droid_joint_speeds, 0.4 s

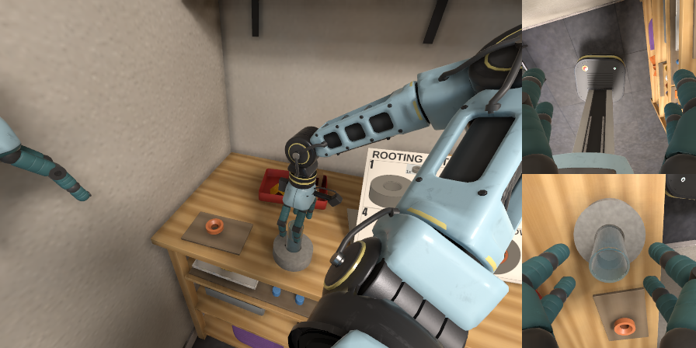R joints 24 134 -51 127 -65 54 85, 272 -475 128, 0 0 -100, -11 99 -1, 71, tips 18 -43 131, 19 44 131, -19 43 131, -19 -43 131. L joints 130 -12 -109 43 -44 101 -37, 469 -75 371, 0 0 -100, 0 -100 0, 112, tips 19 66 131, 19 -66 131, -19 -66 131, -19 66 131. Torso joints 644. Base. Head -55 35. Camera 103 -75 581, 47 -67 -58, -82 -57 0

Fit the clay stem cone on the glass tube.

[-0.54, -0.29, 0.84, -0.32, -0.02, 0.18, 0.65, 0.37, 0.000, 0.000, 0.000, 0.000, 0.000, 0.000, 0.000, 0.000, 0.000, 0.000, 0.000, 0.000, -0.01, -0.01, 0.00, -0.02, 0.00, 0.01, -0.01, 0.00, 0.000, 0.000, 0.000, 0.000, 0.000, 0.000, 0.000, 0.000, 0.000, 0.000, 0.000, 0.000, 0.000, 0.000, 0.000, 0.000, 0.00, 0.00]
